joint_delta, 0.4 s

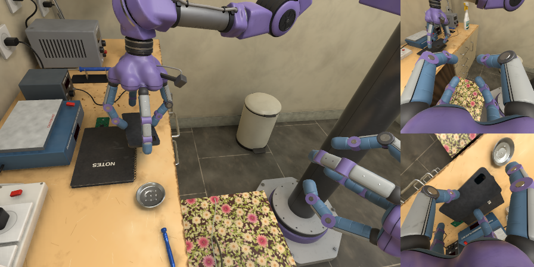R joints 44 3 57 45 -113 48, 761 -256 853, 15 11 -98, 97 -22 13, 56, tips 0 -38 178, 115 0 177, 0 38 179, -115 0 177. L joints 14 17 88 129 -115 95, 553 124 958, 0 -96 -28, -71 -20 68, 68, tips 0 44 179, 43 0 179, 0 -44 179, -43 0 179. Camera 903 209 1264, -44 -58 -68, -84 54 8

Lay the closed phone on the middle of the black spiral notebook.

R587475282312682424485t500516493m500476489r500500500 L500500500501500500501t500500500i500500500m500500500r500500500
